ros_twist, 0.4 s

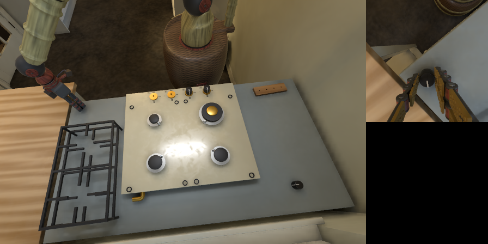R 239 -678 30, 0 0 -100, 66 75 0, 33. Base. Camera 781 -193 747, -42 5 -91, 18 98 -4

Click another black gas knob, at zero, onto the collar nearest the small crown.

twist: {linear: {x: 0.000, y: 0.008, z: 0.029}, angular: {x: 0.00, y: 0.00, z: 0.00}}
gripper: {position: 0.021}
cmd_vel: {linear: {x: 0.000, y: 0.000}, angular: {z: 0.000}}
